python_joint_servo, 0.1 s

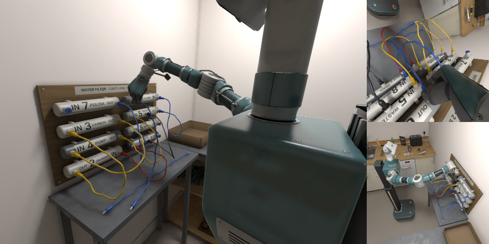R joints 109 30 -90 43 108 -85 -107, 730 -234 368, 59 -24 -77, -25 85 -46, 2, tips 17 34 125, 16 57 126, 7 45 62, -10 43 56, -22 42 51. Torso joints 693. Base. Camera 6 312 505, 58 -77 -27, -79 -61 5
arm.servo_j([1.903, 0.526, -1.573, 0.755, 1.885, -1.476, -1.869])
arm.gripper.move(0.002)
arm.move_thumb(0.017, 0.034, 0.125)
arm.move_index(0.016, 0.057, 0.126)
arm.move_middle(0.007, 0.045, 0.062)
arm.move_ring(-0.010, 0.043, 0.056)
arm.move_little(-0.022, 0.042, 0.051)
torso.move(0.693)
base.move(0.000, 0.000, 0.000)

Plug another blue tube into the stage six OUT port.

arm.servo_j([1.900, 0.516, -1.571, 0.736, 1.885, -1.478, -1.880])
arm.gripper.move(0.000)
arm.move_thumb(0.017, 0.047, 0.121)
arm.move_index(0.019, 0.043, 0.121)
arm.move_ring(-0.011, 0.043, 0.056)
arm.move_little(-0.022, 0.042, 0.052)
